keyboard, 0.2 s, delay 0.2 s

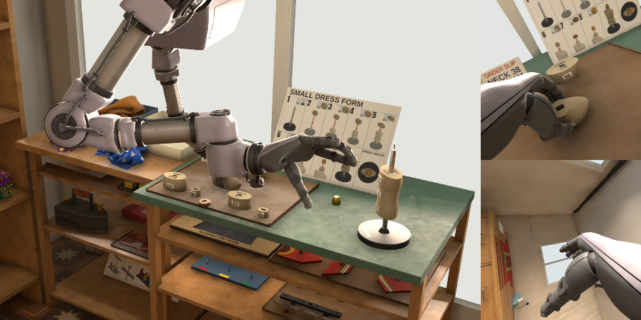R 177 495 1112, 62 32 -72, 69 -65 31, 96, tips 15 -12 123, 26 105 124, 5 106 125, -16 106 122, -40 102 103. L -31 868 1946, 21 97 -13, -51 0 -86, 44, tips 15 -17 124, 23 -75 125, 5 -76 125, -11 -40 63, -27 -37 57. Base. Camera 896, 1 38 93, 100 -2 0

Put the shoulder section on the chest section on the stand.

L> r19 w1 x15 ring 0 -1 -3 little 0 0 -2
